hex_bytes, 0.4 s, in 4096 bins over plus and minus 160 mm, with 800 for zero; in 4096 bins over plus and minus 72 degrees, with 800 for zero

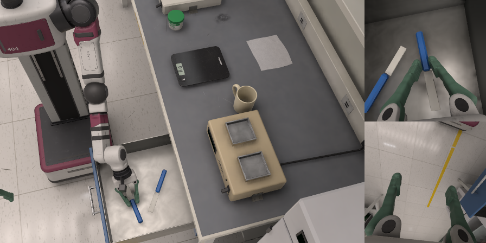R -578 1312 394, 0 100 0, 97 0 26, 100. L -133 1510 461, 27 77 -59, -91 0 -41, 16. Camera 1530, 4 88 47, 100 -4 0

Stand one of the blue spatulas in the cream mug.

8008008008008008000008B17DD6A480E8057C2FEC
